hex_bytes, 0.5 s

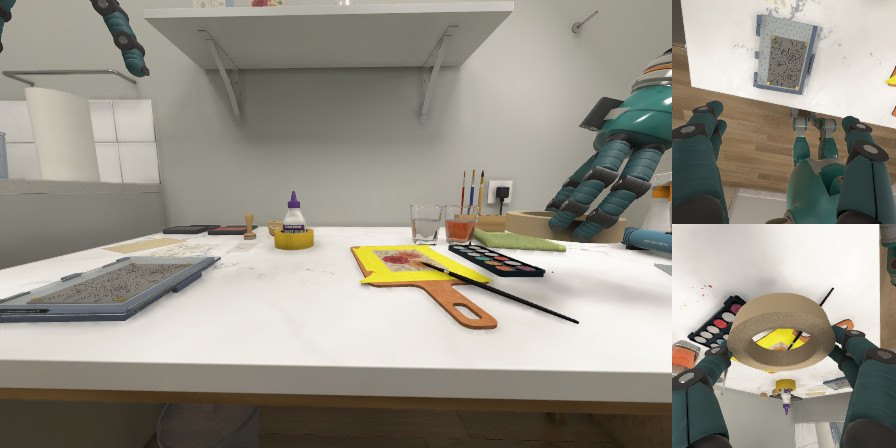R 286 34 286, -38 89 24, -55 0 -83, 100, tips 0 -62 145, 12 55 146, -12 56 147. L -288 -137 255, 0 100 0, 99 0 14, 126, tips 0 75 145, 12 -74 147, -12 -74 147. Camera 886, 0 14 99, 100 0 0

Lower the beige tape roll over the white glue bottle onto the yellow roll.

2727E992584880B85F5318008008008008008008008008008007FF8008008007FF000800800800800800800800800800
